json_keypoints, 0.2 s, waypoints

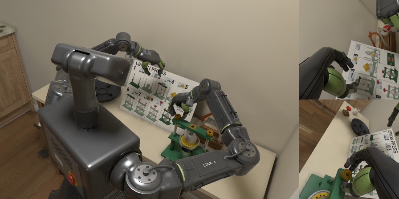R 470 20 240, -1 0 -100, -12 99 0, 31, tips 15 24 124, 24 70 125, 6 70 125, -9 41 66, -21 39 59. L 522 238 333, 31 2 -95, -73 64 -23, 34, tips 14 -22 124, 24 -71 125, 6 -71 125, -10 -40 66, -21 -39 60. Base. Camera -222 -473 977, 56 55 -62, 73 -68 7
{"right": {"points": [470.8, 20.0, 359.9, 473.1, -5.7, 240.0, 467.2, 44.9, 239.9], "thumb": [14.7, 23.9, 124.1], "index": [24.0, 69.7, 125.0], "middle": [6.3, 69.9, 125.0], "ring": [-9.5, 40.6, 65.5], "little": [-21.3, 39.1, 59.3]}, "left": {"points": [484.9, 236.5, 446.9, 502.5, 255.9, 326.7, 542.0, 221.0, 339.0], "thumb": [14.5, -22.2, 124.2], "index": [23.7, -71.4, 125.0], "middle": [6.0, -71.1, 125.1], "ring": [-9.6, -39.9, 65.7], "little": [-21.5, -38.8, 59.6]}, "base": [0.0, 0.0, 0.000]}

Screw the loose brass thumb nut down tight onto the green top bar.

{"right": {"points": [470.1, 21.7, 360.5, 483.8, 0.4, 240.5, 456.0, 42.9, 240.5], "thumb": [14.8, 23.9, 124.1], "middle": [6.3, 69.4, 125.0], "ring": [-9.5, 40.6, 64.1], "little": [-21.0, 38.0, 58.4]}, "left": {"points": [484.9, 237.7, 447.3, 502.2, 257.5, 326.9, 542.5, 221.8, 339.6], "thumb": [14.6, -21.4, 124.2], "index": [23.7, -71.9, 125.1], "middle": [5.9, -70.5, 124.7], "ring": [-9.6, -39.8, 65.6], "little": [-21.8, -39.8, 58.3]}, "base": [0.0, 0.3, -0.001]}
